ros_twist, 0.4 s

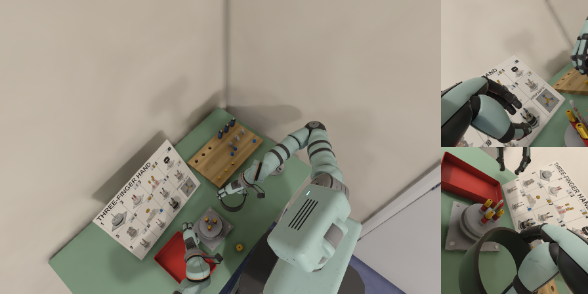R 358 -161 939, 0 0 -100, 76 64 0, 81, tips 13 -21 98, 18 95 100, 4 94 104. L 406 49 972, 29 -47 -83, -79 37 -48, 24, tips 13 -21 104, 18 -58 105, 4 -58 105. Base. Camera 130 259 2086, 30 -44 -85, -84 -54 -1

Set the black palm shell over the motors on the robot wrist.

right_twist: {linear: {x: 0.061, y: 0.081, z: 0.058}, angular: {x: 0.00, y: -0.01, z: -0.74}}
right_gripper: {position: 0.081}
right_thumb: {thumb_x: 0.003, thumb_y: -0.002, thumb_z: 0.000}
right_index: {index_x: -0.003, index_y: -0.005, index_z: 0.002}
right_middle: {middle_x: -0.001, middle_y: -0.003, middle_z: 0.003}
left_twist: {linear: {x: 0.000, y: 0.001, z: 0.000}, angular: {x: 0.00, y: 0.00, z: 0.00}}
left_gripper: {position: 0.024}
left_thumb: {thumb_x: 0.000, thumb_y: 0.000, thumb_z: 0.000}
left_index: {index_x: 0.000, index_y: 0.000, index_z: 0.000}
left_middle: {middle_x: 0.000, middle_y: 0.000, middle_z: 0.000}
cmd_vel: {linear: {x: 0.000, y: 0.000}, angular: {z: 0.000}}
